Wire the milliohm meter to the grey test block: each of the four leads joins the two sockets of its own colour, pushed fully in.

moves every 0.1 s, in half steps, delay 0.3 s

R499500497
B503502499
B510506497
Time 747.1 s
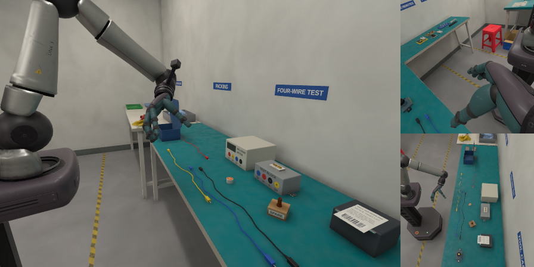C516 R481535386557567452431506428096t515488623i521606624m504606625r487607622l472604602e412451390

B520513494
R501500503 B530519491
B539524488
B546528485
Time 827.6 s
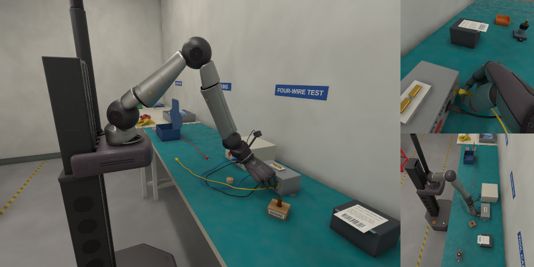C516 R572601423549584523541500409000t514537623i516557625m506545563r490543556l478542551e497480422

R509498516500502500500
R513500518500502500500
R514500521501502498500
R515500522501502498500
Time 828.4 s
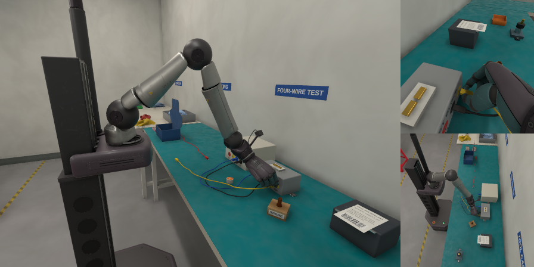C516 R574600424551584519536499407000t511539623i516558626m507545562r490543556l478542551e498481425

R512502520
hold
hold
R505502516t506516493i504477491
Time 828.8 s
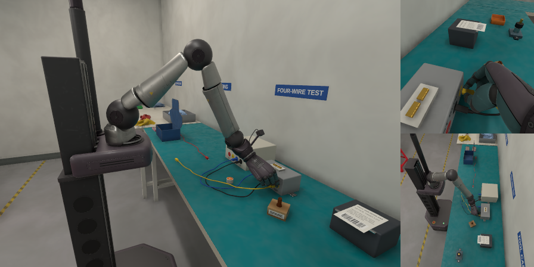C516 R574600425551584518535500406000t508541621i515561626m507545562r490543556l478542551e498481427

R501502514t500499500i500499500
R498502512t500497500i500502500
R492502507501498498500t501495500i500503499
R477504488501504498500t502492502i500502499m500500502r500499502l500499501
R464506469502512496500t504492502i500499498m500497504r500500504l500498504
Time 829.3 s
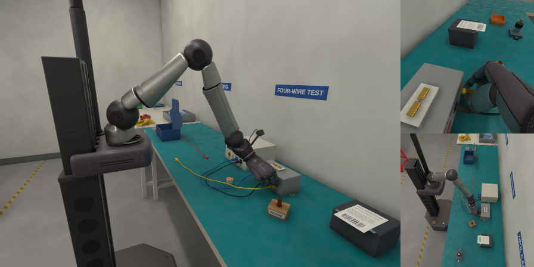C516 R574600425551584519535500406000t508541621i515562627m507545562r490543556l478542551e498481427

R457504466t505492503i500497499m500499506r500499505l500499503
R461502472t505493502m500499508r500499503l501499505
R473500483t503497501r500497504l501499504
R486500492500502500500m500500505r500498504l501499504
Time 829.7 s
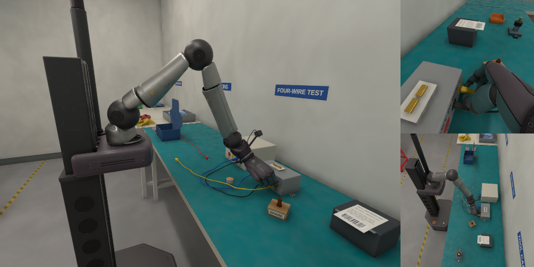C516 R572601425552583518533500406006t510535622i515567626m507545564r490542558l478541552e498481426

Rr500499505
Rm500500502r500500502l500500502
Rr500500502
hold
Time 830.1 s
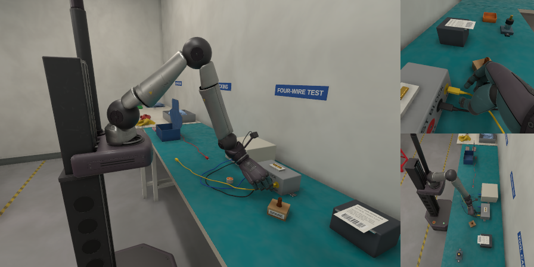C516 R567602421553583517530500405010t514529624i515565625m507543572r490540563l479539558e497480424

hold
R497500501499498502500
Rt501504500i501495500e501502494
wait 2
Rt500503500i500495500
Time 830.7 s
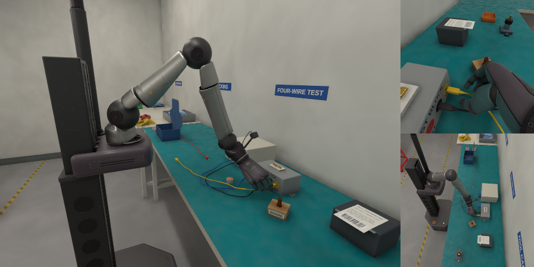C516 R567602421553583517530500405010t514529624i515565625m507543574r490540566l479539560e497480425

R500498500i500496500
Rt500503500i500495500
Rt500503500i501495500
Rt500503500i501495500
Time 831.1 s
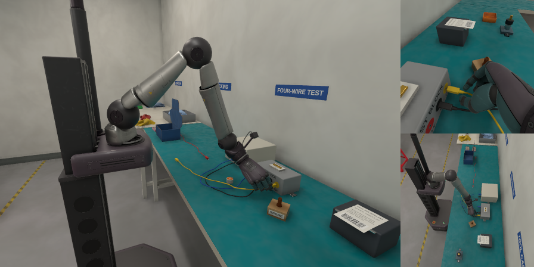C516 R567602421552584517531500405003t515533624i516559625m507543574r490540566l479539560e497480424

Rt500503500i501495499
Rt500503499i501495498
Rt501512496i502486495m500500498r500501498l500500498
Rt502520492i504478490m500500497r500500497l501500497
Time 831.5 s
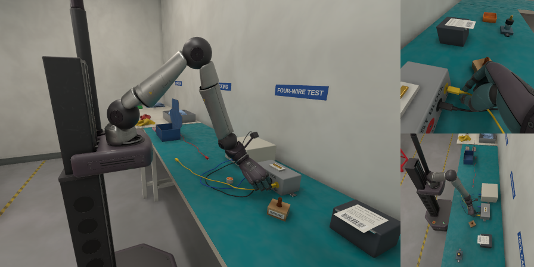C516 R567602421552584517531500405000t515536624i516555626m507543574r490540566l479539560e497480424

R499498502t502522491i504476489m500500497
R503498504m500500497r500500497l501501497
R507498508m500500497r500500497
R510498510m500500497l500500498
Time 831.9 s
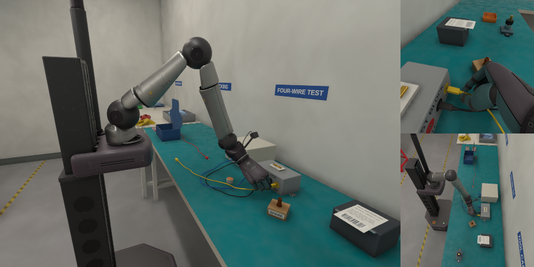C516 R567602421552584517531500405000t515537624i516552626m507543572r490540565l479539558e497480424

R514498512m500500497r500500497l500500498
R516496513m500500497l500500498
R517496514
R518498517m500500497r500501497l500501498
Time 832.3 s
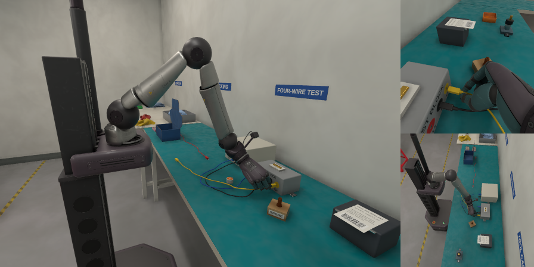C516 R567602421552584516530500405000t514538624i517553626m507543568r490540561l479540555e497480424

R518498517
R519498519
R521498520m500501499r499501499l500501499
R523498521
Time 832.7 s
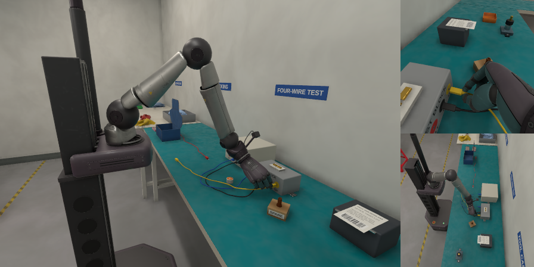C516 R568601422552584516530500404000t510539623i517553626m507543565r490540559l479540553e497480425

R524498522
R519500519m500501499r500502499
R518498521
hold
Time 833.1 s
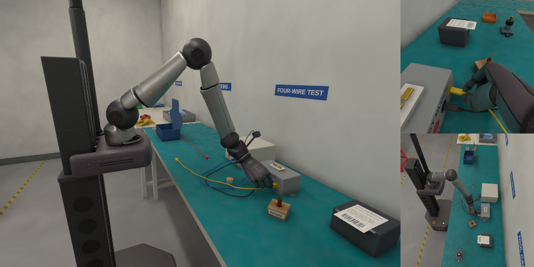C516 R569601422552584516529500404000t509539623i516554626m507544563r490542557l478541552e498481426

hold
R513500518t508519493
R508500515t507512496i503483493m500500502r500499502l500499501
R502500513t506499500i500498497m500499506r500499504l501497503
R499498511t506490502i499508499m500497508r500496507l501498507
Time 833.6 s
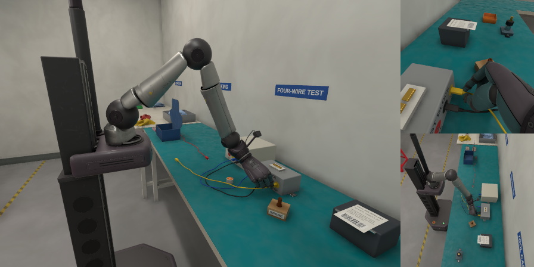C516 R570601422552584515529500404000t509540622i516555626m507545562r490543556l478542551e498481426

R495496509t505488502i499508499m499499508r500498508
R493488505t502489502i499507499
R480476503t500495500m500501503l500500502
R465466506t500497500m500500502
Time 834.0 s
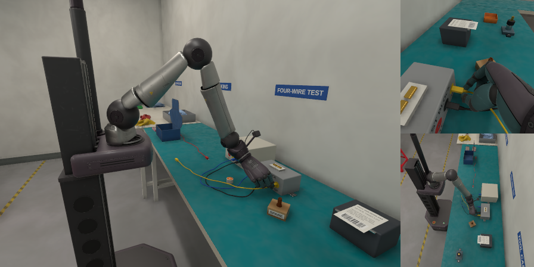C516 R569601424552584516530500405001t515536623i515561626m507543569r490540561l479539556e498480426

R444460520501498498500i500500501r500500501l500500501
R425462534499492497500i500499500
R405466553499476497500t500501500i500498500
R390472566500458500500t500501500
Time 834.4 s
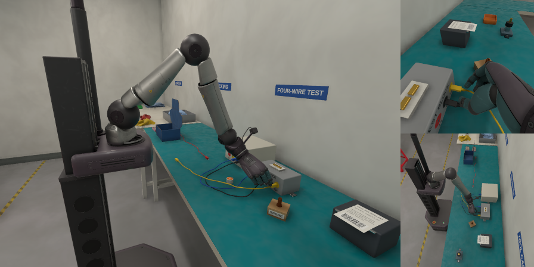C516 R566597425552583517531500405011t515529624i515566625m506544574r490540566l479539559e495477426

R383478573501444498500e454460480
R384482576503436499500e461470467
R388488576503432499500
R393492576503430499500
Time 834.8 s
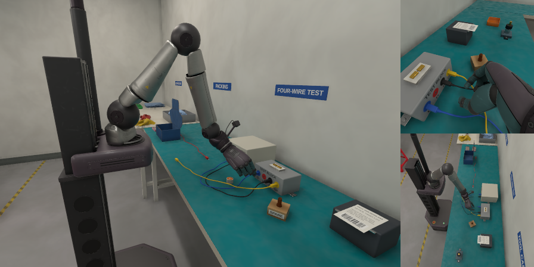C516 R550592434550583525545499411010t515529624i515565625m506544574r490540566l478539559e487469427

R398494575504430497500
R401496574504428497500
R404498573505430498500
R406502574504430500500
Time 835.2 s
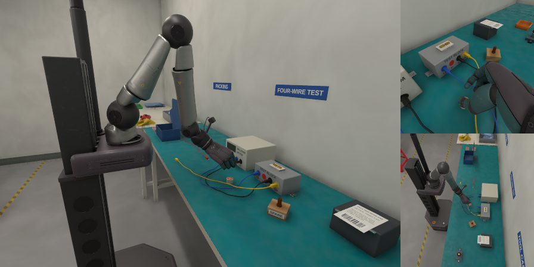C516 R531590448537583542576499435010t515530624i515564625m506544574r490540566l478539559e482464422

R407504575504430500500
R406506577503428499500
R404508580503428499500
R403512584504430500500
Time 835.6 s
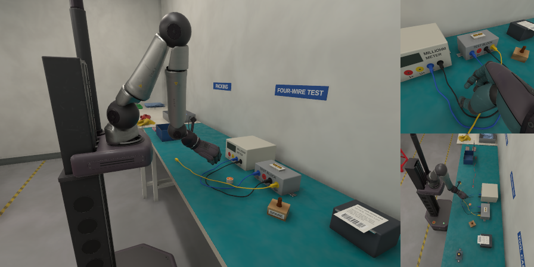C516 R514589461517581556596500471010t515530624i515564625m506544574r490540566l478539559e481465416

R401516587504432502500
R401522587504434502500
R408526582502444501500
R421528571502454501500
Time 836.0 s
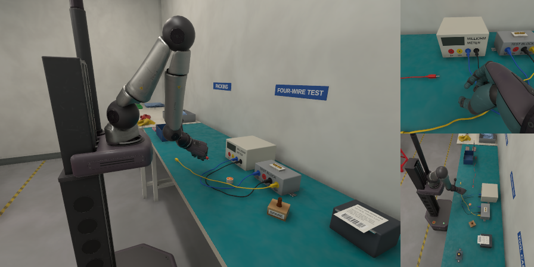C516 R496591475493580559599500512010t515530624i515564625m506544574r490540566l478539559e484468413

R438532555502470501500
R456532540
R474524522500494500500
hold
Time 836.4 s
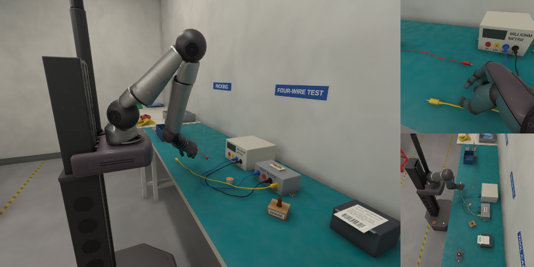C516 R481595489474580555591500543010t515530624i515564625m506544574r490540566l478539559e492475418

hold
hold
hold
R492502511500498500500
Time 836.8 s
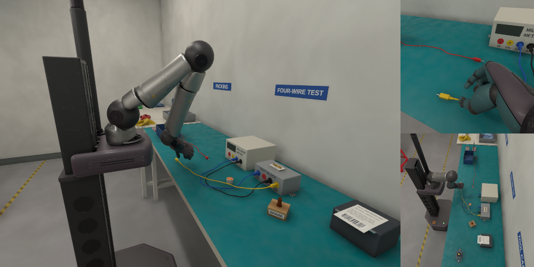C516 R476599493471580553588500547010t515530624i515564625m506544574r490540566l478539559e499482424

R483506523499496497500
R473510533497496496500
R470514538494496494500
R468520538495496497500
R472524535
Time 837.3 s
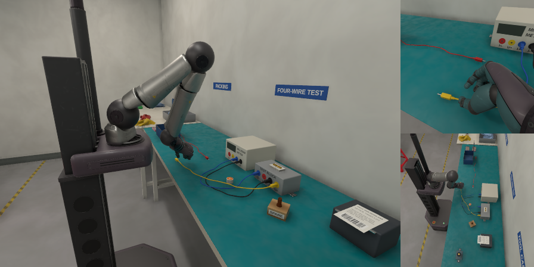C516 R475600494471580553588500548010t515530624i515564625m506544574r490540566l478539559e500483427

R479526527498498499500
R484526521
R489522512
R493518505
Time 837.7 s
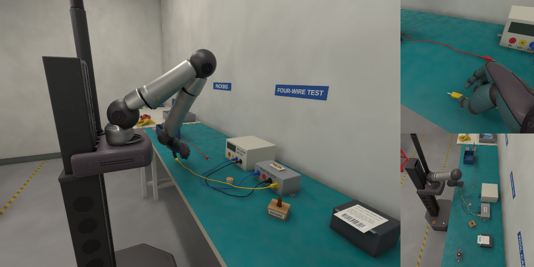C516 R471603501471582550587500550010t515530624i515564625m506544574r490540566l478539559e503488438

R497512501
R498506499
hold
Rt500504500i501496500
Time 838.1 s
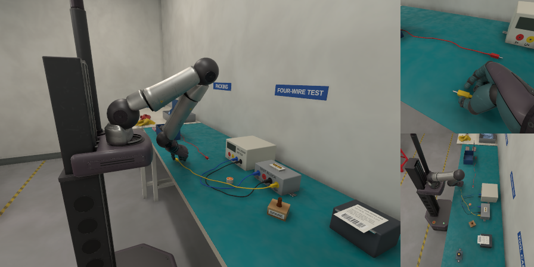C516 R468607504471582550587500550010t515530624i515564625m506544574r490540566l478539559e505494444

hold
Ri500496500
Rt500504500i500496500
Ri500496500
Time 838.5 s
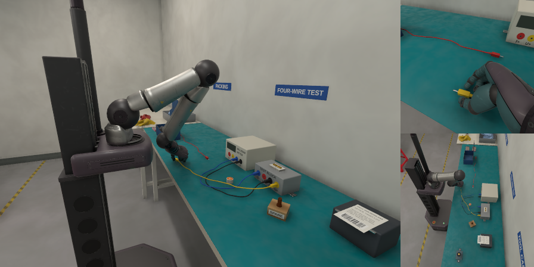C516 R468608504471582550587500550009t515530624i515564625m506544574r490540566l478539559e506495444

Rt499503500i500496500
Rt500503499i500497499
Rt501510496i502490496m500500498r500500498l501500498
Rt502517493i503483493m500500497r500500497
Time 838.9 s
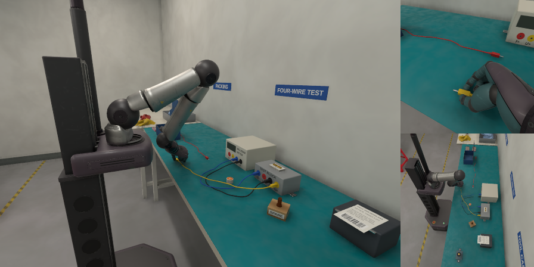C516 R468608504471582550587500550002t515534624i516559625m506544574r490540566l478539559e506495444

Rt502519493i503482493l501500497
Rm500500497r500500497
R498494499m500500497r500500497l501500498
R498488499m500500497l500500498
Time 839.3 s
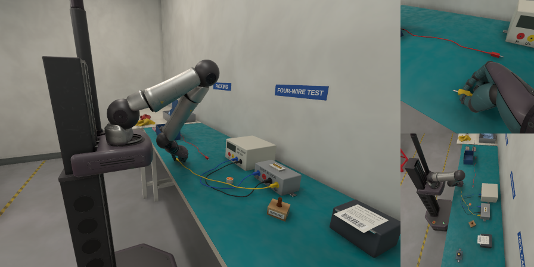C516 R468608504471582550587500550000t515536624i516558625m506544572r490540565l479539558e506495444

Rm500500497r500500497l500500498
R499492497
Rm500500497r500501497l500501498
hold
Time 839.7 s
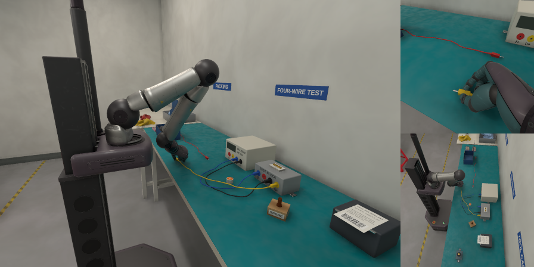C516 R468607504471582550587500550000t515536624i516557625m506544569r490540561l479539555e505494444

hold
R504486493m500500497r500501498l500501498
R510472485500504500500
R521460477500516500500
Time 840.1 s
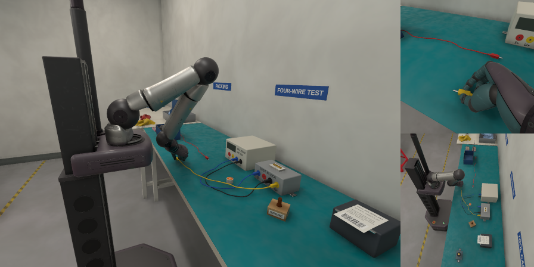C516 R468606504471582550587500550000t515536624i516557625m506544566r490541558l479540553e505493444

R530456473500530500500m500501499r499501499l500501499
R541456470500544500500
R550460470500554500500
R556466471500562500500
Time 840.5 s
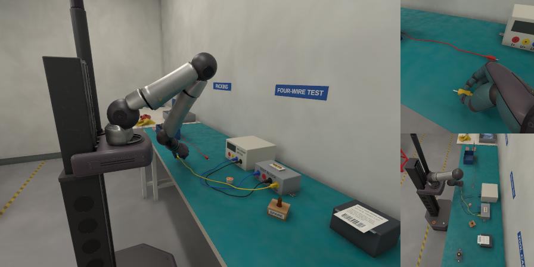C516 R470603502473582550588500547000t515536624i516557625m506544563r490541557l478541551e503488441

R562474474500566500500e482480513
R563480480500568500500e487488520
R562484481500568500500
R562488486500568500500
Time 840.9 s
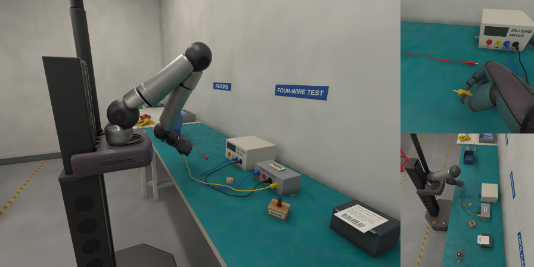C516 R479596498488582556598500520000t515536624i516558625m506545563r490542556l478542551e498480439

R561492488500568500500
R562496490498568499500
R561498492498568499500
R562502495500570500500e508520527
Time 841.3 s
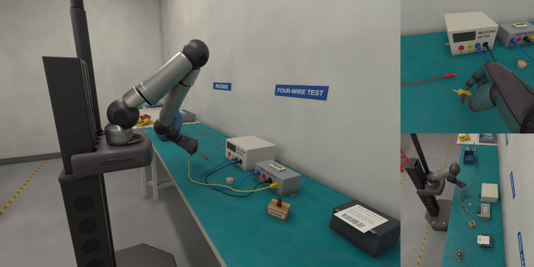C516 R491593495511582557598501480000t515536624i516558625m506545563r490542556l478542551e495478443

R564504496500570500500e513526523
R567506498500570500500e518530521
R571510499500568500500e518534521
R577512505500566500500e523540521
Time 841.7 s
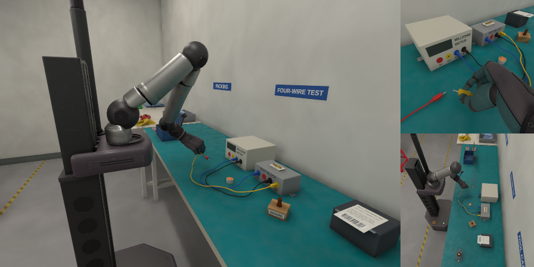C516 R503593493532582548582500443000t515536624i516558625m506545563r490542556l478542551e495479448

R580518507500562500500
R586522510500546500500
R585526512500528500500
R575524513500514500500
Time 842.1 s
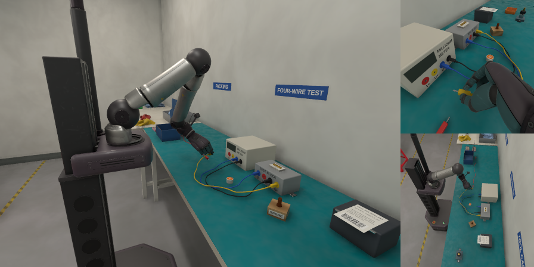C516 R516594493549582531553501415000t515536624i516558625m506545563r490542556l478542551e498485451

R558520511
R535514507
hold
hold
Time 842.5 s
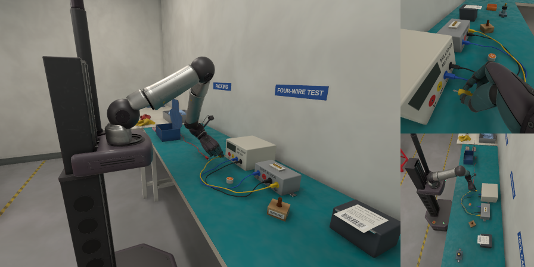C516 R530599495554582520534500406000t515536624i516558625m506545563r490542556l478542551e502492454

hold
hold
R504498500t503517494r500501500
R512498502499500502500
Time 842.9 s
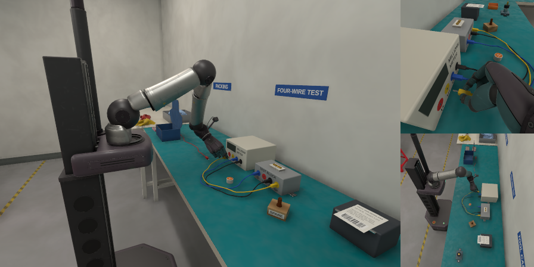C516 R535601496554582519533500406000t515536624i516558625m506545563r490542556l478542551e503494454

R516498504
R516498504
R512498504
R510498503
R510498503500502500500
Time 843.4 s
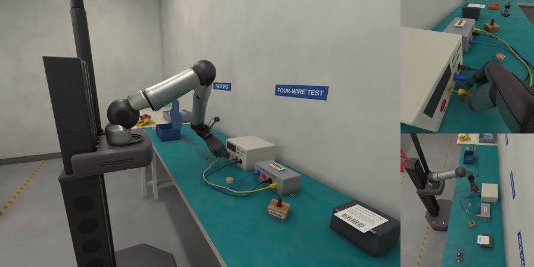C516 R537601496553582519533500406000t516536624i516557625m506545563r490543556l478542551e503494454

R510498503500504500500
R507498504500506500500
R507498504500506500500
R507498504500506500500
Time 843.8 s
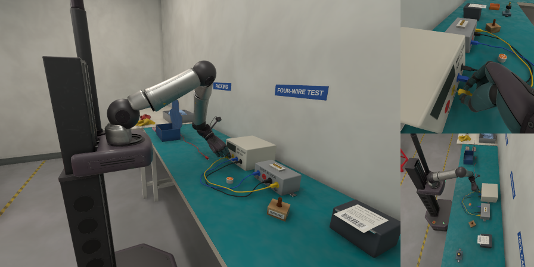C516 R539601497553583519533500405000t516536624i516557625m506545563r490543556l478542551e504495454

R507498504500506500500
hold
hold
hold
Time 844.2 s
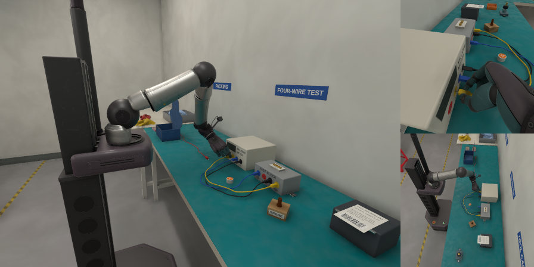C516 R540600498554583516529500404000t515536624i516558625m506545563r490543556l478542551e504496455

R504500502t504521492i504478490
R504500505t506532484i507468482m500500501
R505500507503502499500t507535481i508465479
R507498508t507535481i507464478
R508498511501504498500m500500499
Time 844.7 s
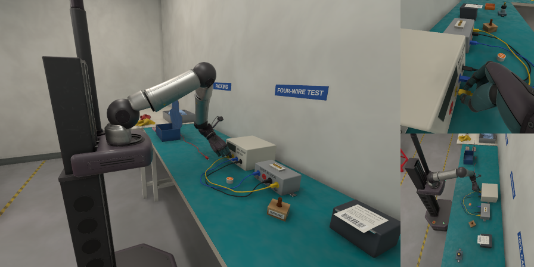C516 R540600498554583515528500404000t515537624i516558625m506545563r490543556l478542551e504496456

R511500513
R513500514501504498500
R515500515t508532483
R514500517503504499500
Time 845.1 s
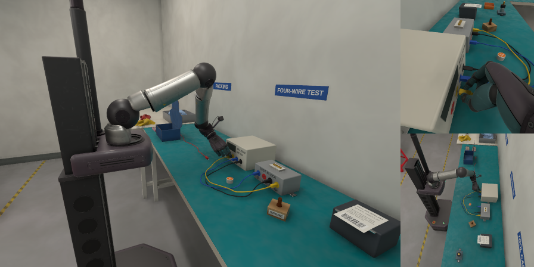C516 R541600499554583515526500403000t514538623i516558625m507545563r490543556l478542551e504497456

R514500517
R511498517503502499500
R513498518503502499500t510529485
hold
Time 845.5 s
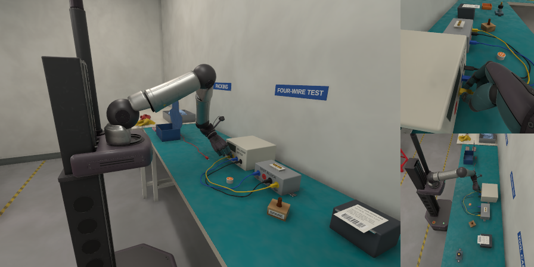C516 R542600499555583513523500403000t513540622i516560625m507545562r490543556l478542551e504498458

Rt508529483
hold
R509500512
hold
